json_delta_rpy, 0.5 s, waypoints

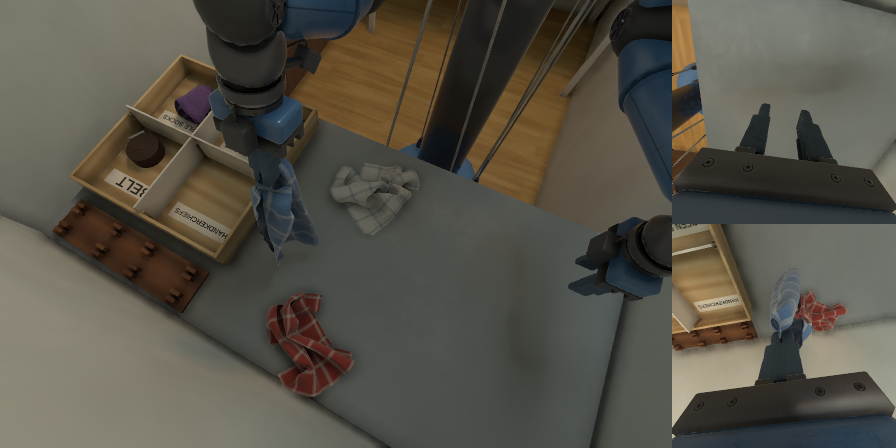R 512 -171 327, 23 1 -97, -3 100 0, 2. L 371 312 186, 0 0 -100, 100 3 0, 36. Base. Camera 665 47 731, -31 -22 -93, -49 87 -4

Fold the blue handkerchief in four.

{"right": {"position": {"x": 1.2, "y": -69.9, "z": 1.5}, "rotation": {"roll": -0.2, "pitch": 0.0, "yaw": -0.1}, "grip": 0.01}, "base": {"forward": 0.0, "left": -0.3, "turn_left": 0.0}}
